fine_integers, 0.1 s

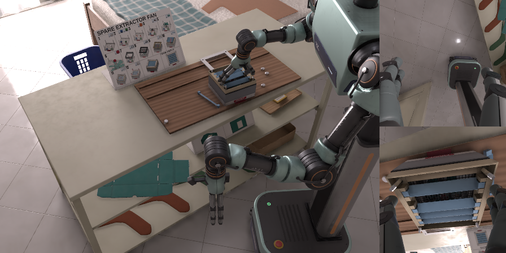R 332 -387 125, 7 -19 -98, 95 31 1, 126, tips 0 -84 140, 12 82 142, -12 82 142. L 512 318 193, 0 0 -100, 0 -100 0, 126, tips 0 75 145, 12 -74 147, -12 -74 147. Base. Camera 608 982 1214, -3 -70 -71, -100 6 -2
33171,-38683,12453,17390,23996,-1731,12610,0,-8415,14048,1152,8239,14152,-1152,8194,14200,51168,31778,19259,31412,-2,-32,12610,0,7514,14545,1152,-7407,14654,-1151,-7407,14654,0,0,0

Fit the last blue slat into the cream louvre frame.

33432,-38692,13113,16858,24383,-1763,12610,0,-8515,13898,1151,8442,14002,-1152,8494,14050,51183,31782,19250,31408,-4,-14,12610,0,7516,14543,1151,-7410,14652,-1152,-7410,14652,9,3,1
